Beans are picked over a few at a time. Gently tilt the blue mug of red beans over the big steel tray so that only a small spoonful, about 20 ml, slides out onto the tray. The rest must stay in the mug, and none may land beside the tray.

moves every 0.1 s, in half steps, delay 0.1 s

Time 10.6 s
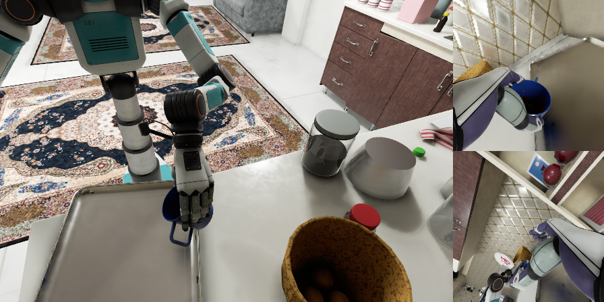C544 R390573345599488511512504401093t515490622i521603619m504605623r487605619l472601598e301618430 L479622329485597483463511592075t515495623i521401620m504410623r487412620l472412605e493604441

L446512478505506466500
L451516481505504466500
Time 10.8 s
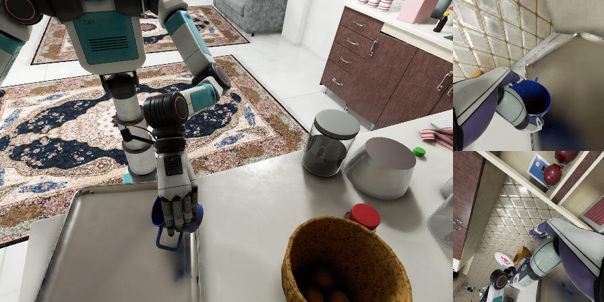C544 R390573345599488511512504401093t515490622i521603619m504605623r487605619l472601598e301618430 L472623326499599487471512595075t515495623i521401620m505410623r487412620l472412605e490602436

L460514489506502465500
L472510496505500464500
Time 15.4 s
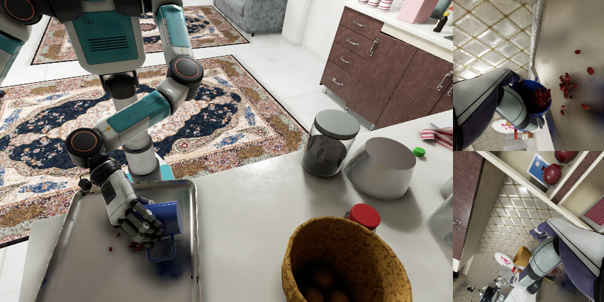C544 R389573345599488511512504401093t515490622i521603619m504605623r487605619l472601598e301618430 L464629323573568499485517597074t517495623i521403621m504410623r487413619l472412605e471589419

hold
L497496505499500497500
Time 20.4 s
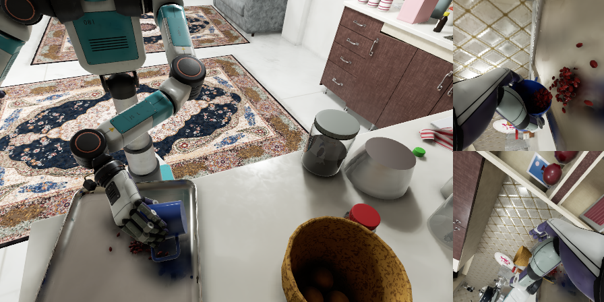C544 R390573345599488511512504401093t515490622i521603619m504605623r487605619l472601598e301617430 L466630323575567499486517598074t517495623i521403621m504410623r487413619l472412605e472588419

R498498503 L500494504
L502496504
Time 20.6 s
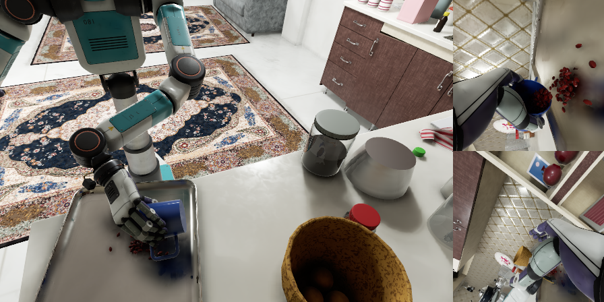C544 R389573345599488511512504401093t515490622i521603619m504605623r487605619l472601598e301617431 L465629323575567499486517598074t517495623i521403621m504410623r487413619l472412605e472588419

L501496503
L500496504
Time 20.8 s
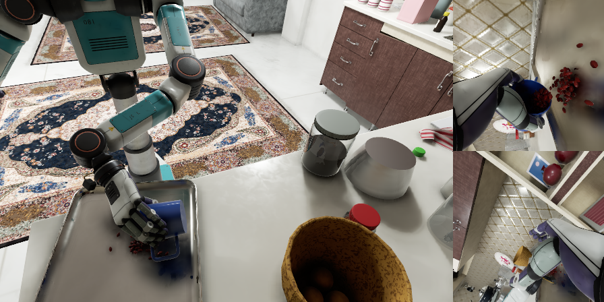C544 R390573345599488511512504401093t515490622i521603619m504605623r487605619l472601598e301617430 L466629323575567499486517597074t517495623i521403621m504410623r487413619l472412605e472588419

hold
R498498503 Lt500460490m500515498
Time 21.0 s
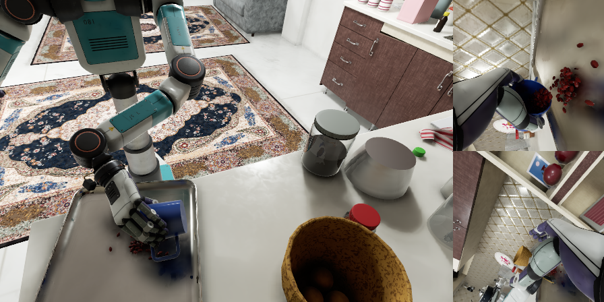C544 R390573345599488511512504401093t515490622i521603619m504605623r487605619l472601598e301617430 L466629323575567499486517597074t517495623i521403621m504410623r487413619l472412605e472588419

L502496505500500504500
L503496506499500511500
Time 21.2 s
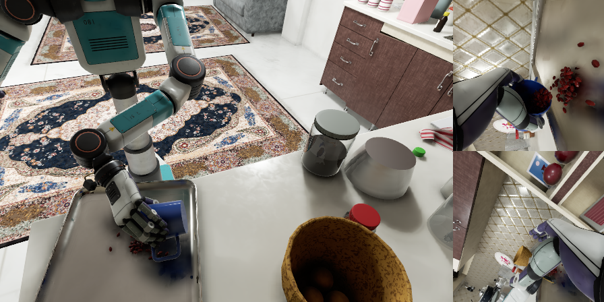C544 R390573344599488511512504401093t515490622i521603619m504605623r487605619l472601598e302617430 L466629323574567499486517597074t517495623i521403621m504410623r487413619l472412605e472588419

L505500507496500519500
L508502509496500528500
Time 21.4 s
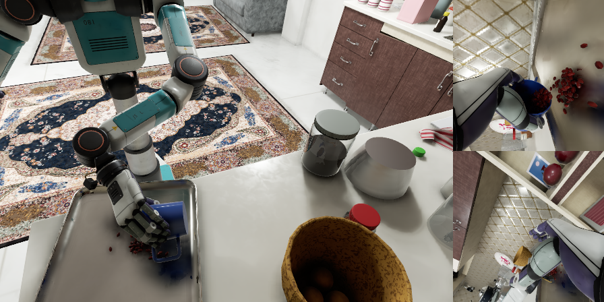C544 R390573344599488511512504401093t515490622i521603619m504605623r487605619l472601598e302617430 L467629322571571499485517597074t517495623i521403621m504410623r487413619l472412605e474588419

R498498508 L514496512494500535500
R501498503 L518494508493500537500e528498511
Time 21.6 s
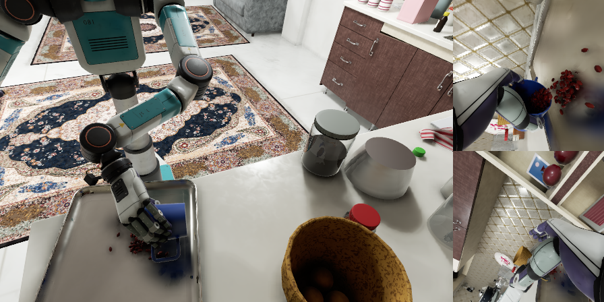C544 R389573345599488511511504401093t515490622i521603619m504605623r487605619l472601598e301617431 L467630323562579497483517597074t516495623i521403621m504410623r487413619l472412605e477589421

R503500499 L520490505493498537500
L519482504493498540500
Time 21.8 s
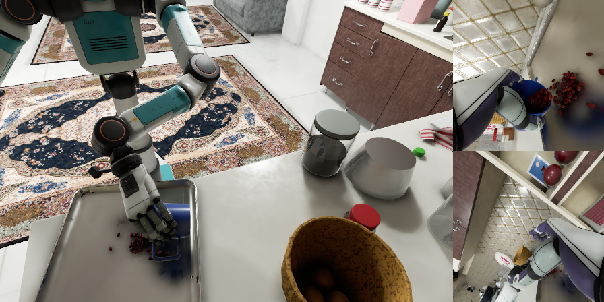C544 R389573345599488511512504401093t515490622i521603619m504605623r487605619l472601598e301618431 L469630324550586495480517597074t516495623i521403621m504410623r487413619l472412605e482590424

R498498503 L516478509493500540500
L515478511493500540500
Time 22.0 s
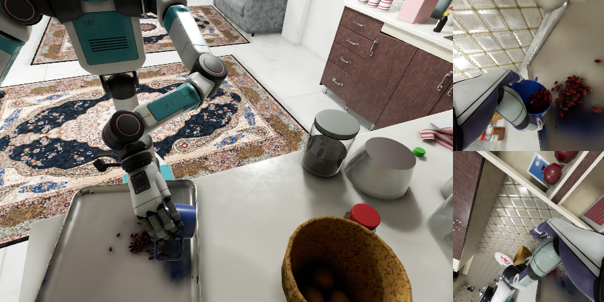C544 R390573345599488511512504401093t515490622i521603619m504605623r487605619l472601598e301618430 L470628324536593493477516596074t516495623i521403621m504410623r487413619l472412605e486590426

R498498503 L519480511493500537500
R496500502 L524480511493500537500
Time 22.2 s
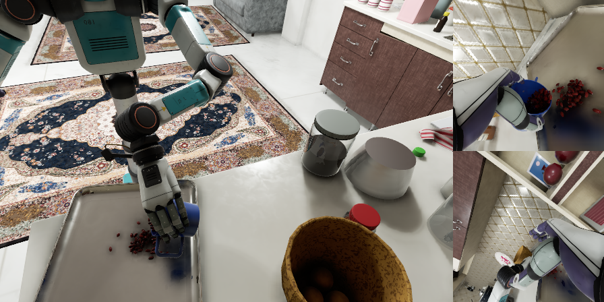C544 R390573345599488511512504401093t515490622i521603619m504605623r487605619l472601598e301618430 L472626325522597491475515596074t516495623i521403621m504410623r487413619l472412605e490591429

R496498502 L538480519494500538500
L548478525493496537500
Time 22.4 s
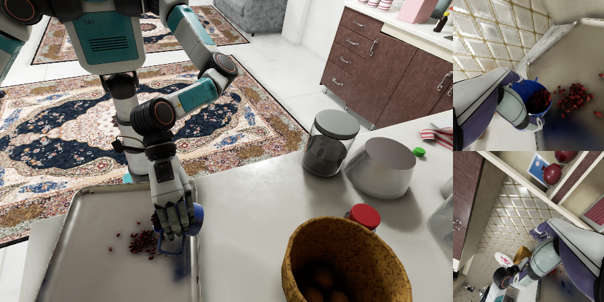C544 R390573345599488511512504401093t515490622i521603619m504605623r487605619l472601598e301618430 L474625325508599488473514595074t516495623i521403621m504410623r487413619l472412605e494592433

L555480529491490536500e530502528
L557482533492484535500e527502529
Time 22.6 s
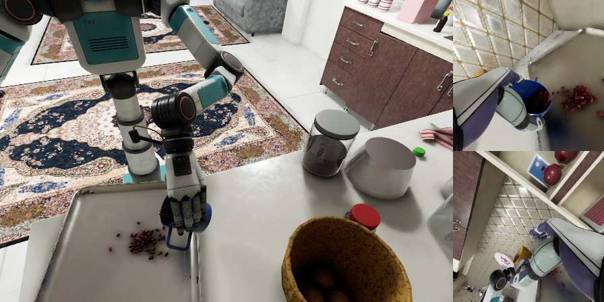C544 R389573345599488511512504401093t515490622i521603619m504605623r487605619l472601598e301617430 L478623327498599486470513595074t516495623i521403621m504410623r487413619l472412605e499593438

L558484535492478530500e521506528
L555488536492472526500
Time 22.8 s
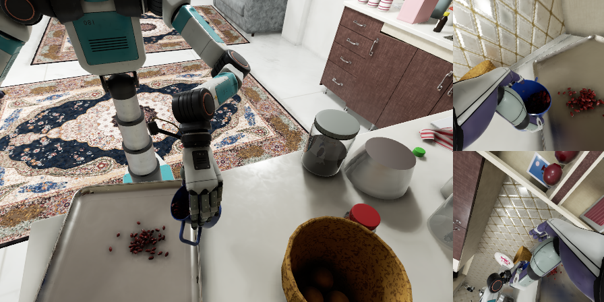C544 R390573344599488511512504401093t515490622i521603619m504605623r487605619l472601598e302617430 L486621330483597481461511591074t516495623i521403621m504410623r487413619l472412605e504593443

L549490535492470523500
L545490530490470522500
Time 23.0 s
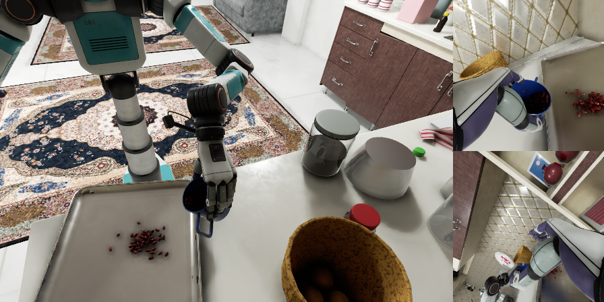C544 R390573345599488512512504401093t515490622i521603619m504605623r487605619l472601598e301618430 L492620334477594476450509586074t516495623i521403621m504410623r487413619l472412605e507595449

L544494525489468519500
L544494525490466517500
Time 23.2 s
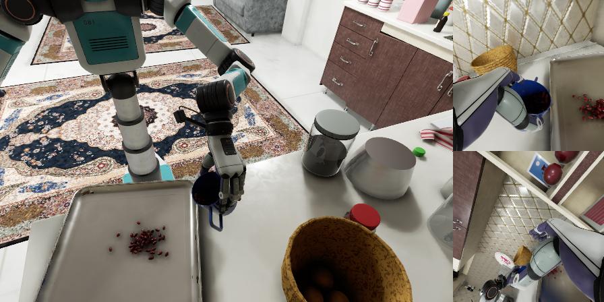C544 R390573345599488511512504401093t515490622i521603619m504605623r487605619l472601598e301618430 L497619337472591469440508579074t516495623i521403621m504410623r487413619l472412605e509597454

R497498505 L543492526489466515500
L540494527490464513500
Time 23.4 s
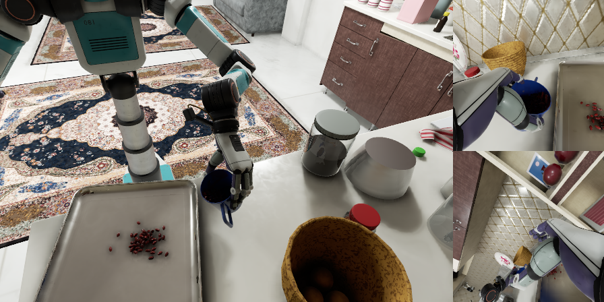C544 R389573345599488511512504401093t515490622i521603619m504605623r487605619l472601598e301618430 L502619339471588462429507570074t516495623i521403621m504410623r487413619l472412605e510599457

L540496527490464510500
L541498525490464510500
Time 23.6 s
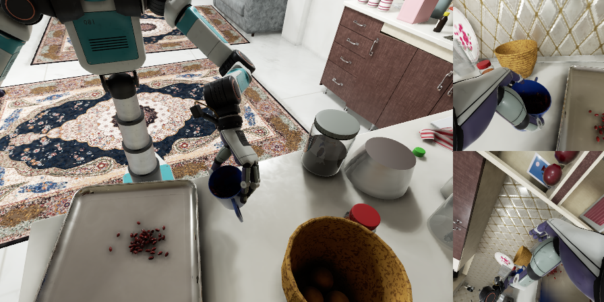C544 R389573345599488511512504401093t515490622i521603619m504605623r487605619l472601598e301618430 L506618341472585455420506560074t516495623i521403621m504410623r487413619l472412605e510601460

L538496526488464509500
L534496526488464509500e487514495
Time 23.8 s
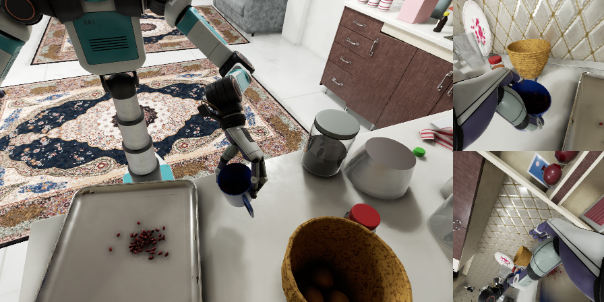C544 R390573345599488511512504401093t515490622i521603619m504605623r487605619l472601598e301618430 L511618343476582448413505548074t516495623i521403621m504410623r487413619l472412605e510603463

L533498523489462507500e485512489
L531500522488462505500t502460490
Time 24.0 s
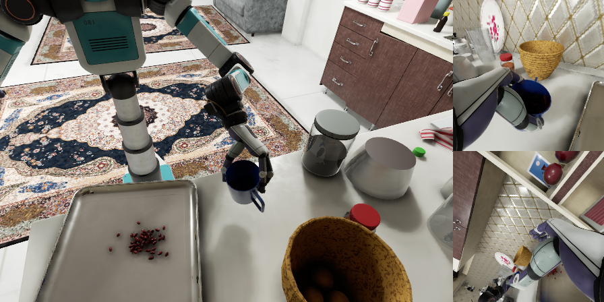C544 R390573345599488511512504401093t515490622i521603619m504605623r487605619l472601598e302618430 L515618346481579441407504535074t516495623i521403621m504410623r487413619l472412605e510605465

L527500525488464505500
L529500526488464505500
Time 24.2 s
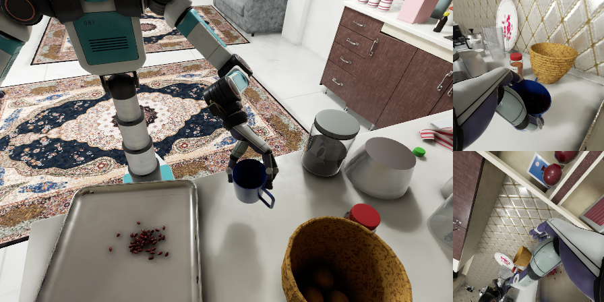C544 R390573344599488511512504401093t515490622i521603619m504605623r487605619l472601598e301618430 L518618347488576436402503522074t516495623i521403621m504410623r487413619l472412605e509607466

R499498506 L531498527487462502500
L531502522488462500500
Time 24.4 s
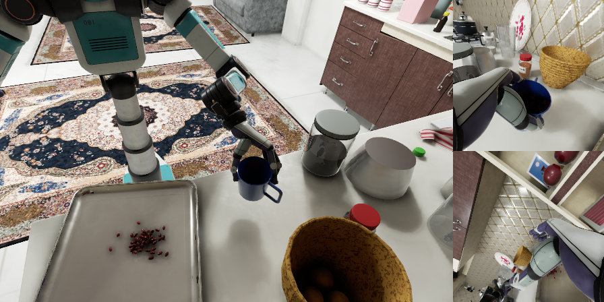C544 R389573346599488511512504401093t515490622i521603619m504605623r487605619l472601598e301618431 L522618350496572431400502508074t516495623i521403621m504410623r487413619l472412605e507609466

L530504519490462501500
L529506521490460501500e472508464
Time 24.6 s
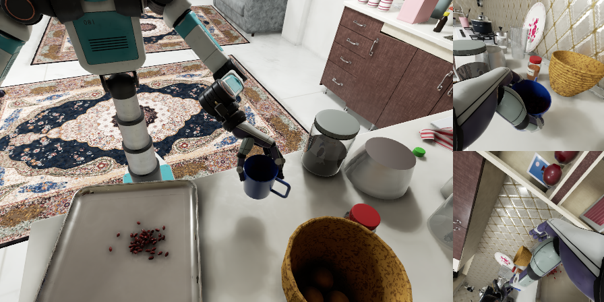C544 R390573345599488511512504401093t515490622i521603619m504605623r487605619l472601598e301618430 L526619351506569428400502494074t516495623i521403621m504410623r487413619l472412605e505611466

L528504520491460500500e473504459
L525504517492462498500e471502454
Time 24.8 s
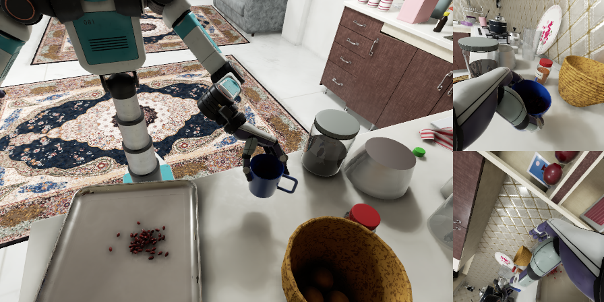C544 R390573345599488511512504401093t515490622i521603619m504605623r487605619l472601598e301618430 L530619354517567427402501478074t516495623i521403621m504410623r487413619l472412605e503613465

R497500501 L524510514494462499500
L526512515497460501500t503460490
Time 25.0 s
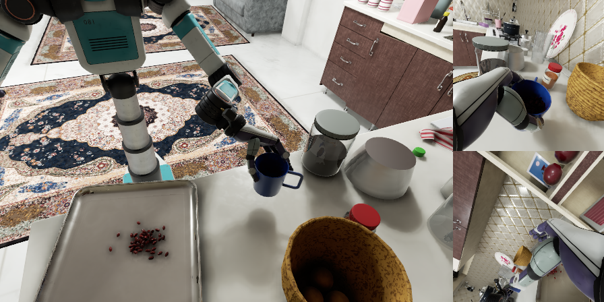C544 R390573345599488511512504401093t515490622i521603619m504605623r487605619l472601598e301617430 L533620355527565429406501465074t516495623i521403621m504410623r487413619l472412605e501614463

L529520518500460500500
L530528519501464498500
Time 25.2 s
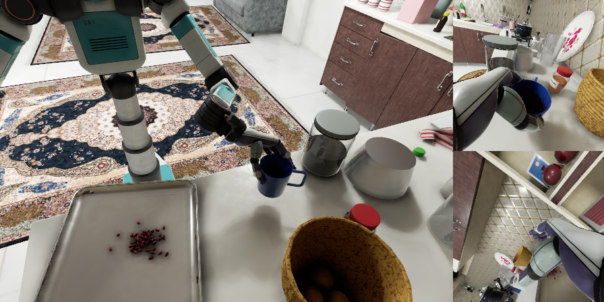C544 R390573345599488511512504401093t515490622i521603619m504605623r487605619l472601598e301618430 L536622356537564433413500451074t516495623i521403621m504410623r487413619l472412605e498614459

L526538519500474500500
L518540517498486499500
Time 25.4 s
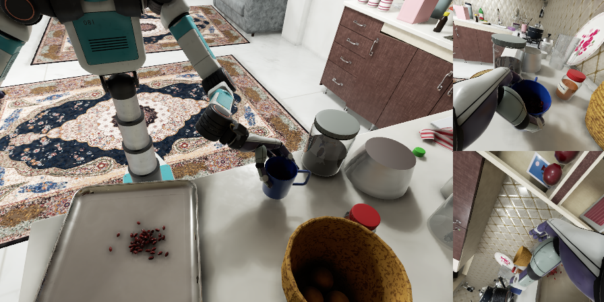C544 R390573344599488511512504401093t515490622i521603619m504605623r487605619l472601598e302617430 L540626358546564439420500440074t516495623i521403621m504410623r487413619l472412605e495615456

L507534516
L499526506500500500500
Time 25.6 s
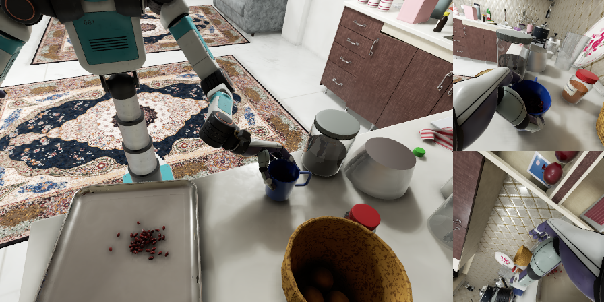C544 R390573345599488512512504401093t515490622i521603619m504605623r487605619l472601598e301618430 L543631360548564440422500437074t516495623i521403621m504410623r487413619l472412605e494616456

L498516499e492488473
L497508498
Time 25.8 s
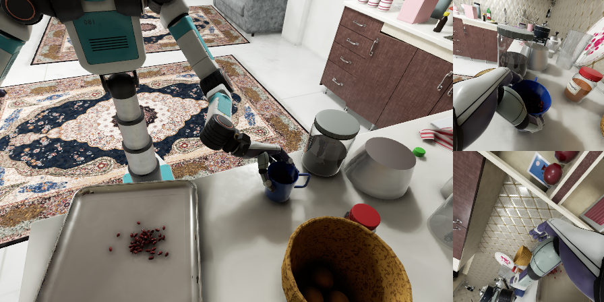C544 R390573345599488511512504401093t515490622i521603619m504605623r487605619l472601598e301617430 L542634360548564440422500437074t516495623i521403621m504410623r487413619l472412605e493617457

L499500502
hold
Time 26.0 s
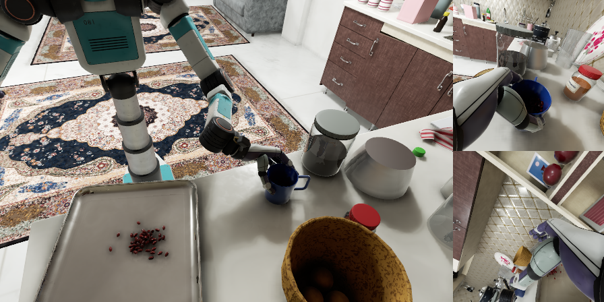C544 R390573345599488511512504401093t515490622i521603619m504605623r487605619l472601598e301617430 L542634360548564440422500437074t517495623i521403621m504410623r487413619l472412605e494616457

hold
hold
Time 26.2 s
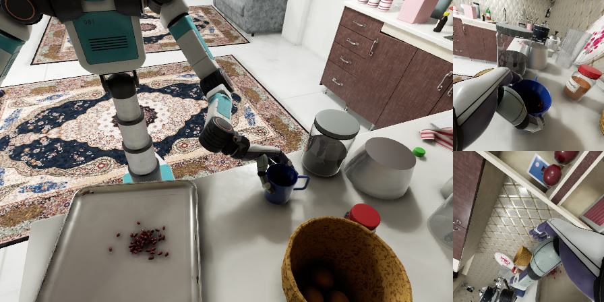C544 R389573345599488511511504401093t515490622i521603619m504605623r487605619l472601598e301617431 L542634360548564440422500438074t517495623i521403621m504410623r487413619l472412605e494616456

R501498503 L498496503500500500500
hold
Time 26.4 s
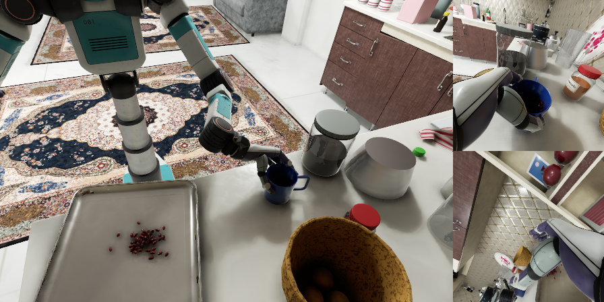C544 R389573345599488511511504401093t515490622i521603619m504605623r487605619l472601598e301617431 L542634359548564440422500438074t517495623i521403621m504410623r487413619l472412605e494616456

hold
L500498504
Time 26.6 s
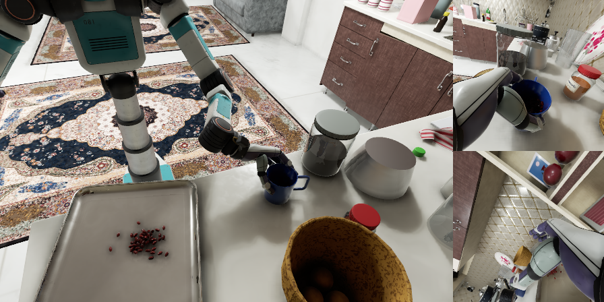C544 R390573345599488511512504401093t515490622i521603619m504605623r487605619l472601598e301617430 L542634359548564440422501438074t517495623i521403621m504410623r487413619l472412605e494616456

Lt501464493i500517503m500514499
Lt500483499i500507502m500506500r500502500
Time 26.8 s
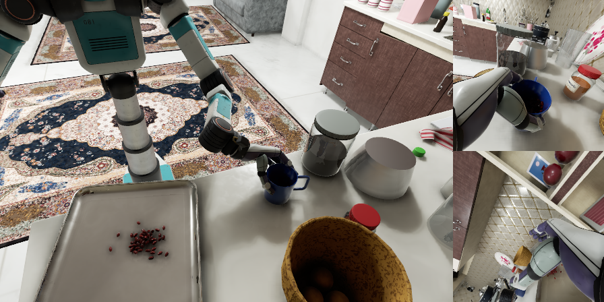C544 R390573345599488511512504401093t515490622i521603619m504605623r487605619l472601598e301617430 L542634359548564440422501438074t517495623i521403621m504410623r487413619l472412605e494616456

L502500505t500500499i500501500m500499500r500499500
Lt500500499i500501500l500499500
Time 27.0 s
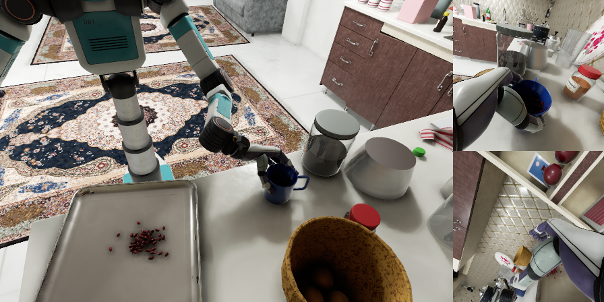C544 R390573345599488511512504401093t515490622i521603619m504605623r487605619l472601598e301617430 L542634360548564440422501438076t517496623i521401621m504410623r487413619l472412605e494616457

R498498503 Lt500499500m500499500r500498500
Lt500499500i500501500m500499500r500498500l500498499
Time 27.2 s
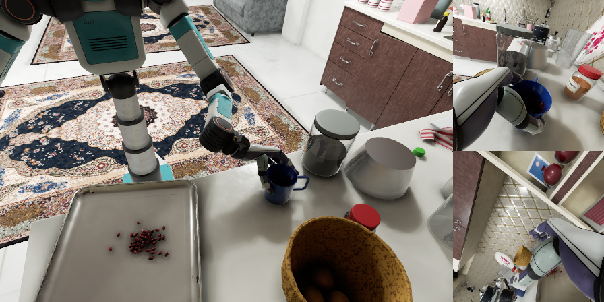C544 R389573345599488511512504401093t515490622i521603619m504605623r487605619l472601598e301617430 L542634360548564440422501438079t517499622i521400620m504409623r487412619l472412605e494616457

Lt500499500m500497500r500497500l500498499
Lt500503500i499500500m500493500r500493500l500494498
Lt499510499i500498499m500490500r500487500l500490496
